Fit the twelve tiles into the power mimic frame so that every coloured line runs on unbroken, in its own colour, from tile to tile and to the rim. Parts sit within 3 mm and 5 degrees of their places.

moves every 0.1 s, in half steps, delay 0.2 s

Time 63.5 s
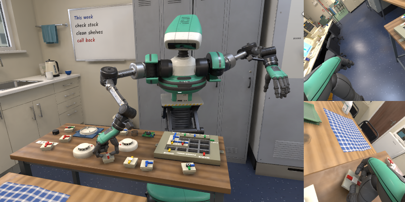C517 R447619438496600498407496463018t517524606i517570608m507544574r490540566l478539559e438543522 L649566491500600501499499600096t515512623i521394624m504394625r487393622l472396602e668517598

Rt500499501
Rt500502501i500497500
Rt501504501i501495501
R498502501
R498502501t501503500i501495500
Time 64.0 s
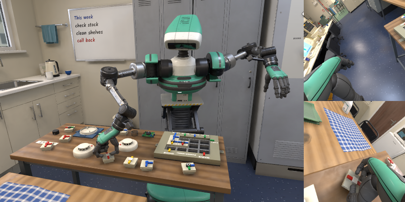C517 R448619438496600499407496463017t517525606i517569607m507544574r490540566l478539559e438543521 L649566491500600501499499600096t515512623i521394624m504394625r487393622l472396602e668517598

Rt500502500i500495500
Rt500502500i500495500
Rt500503500i500495500
Rt500503500i500495500
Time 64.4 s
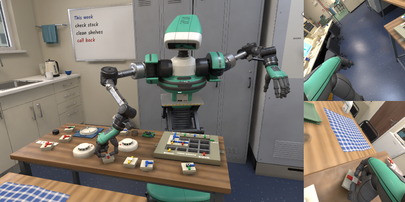C517 R448619438497600499407496463010t517529606i518563608m507544574r490540566l478539559e438543521 L649566491500600501499499600096t515512623i521394624m504394625r487393622l472396602e668517598

Rt500498500i500495500
Rt500501500i500499500l501500500
Rt501504498i501498498m500500499r500500498l501500499
Rt501507498i501497498m500500497r500500497l501500497
